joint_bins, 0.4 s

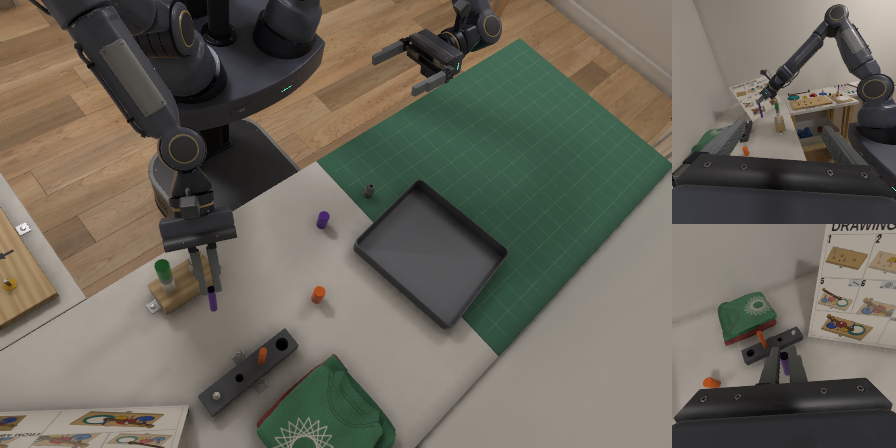R joints 45 20 31 108 67 -23 94, 561 -427 977, 73 -30 -61, -39 -92 -1, 11. L joints 9 28 1 95 60 86 44, 457 78 1099, -10 -99 -11, -97 13 -22, 110. Torso joints 474. Base. Camera 816 -561 1726, -25 44 -86, 65 73 18

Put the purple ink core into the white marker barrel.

138 71 127 177 131 144 150 0 128 128 128 128 128 128 128 255 128 128 128 128
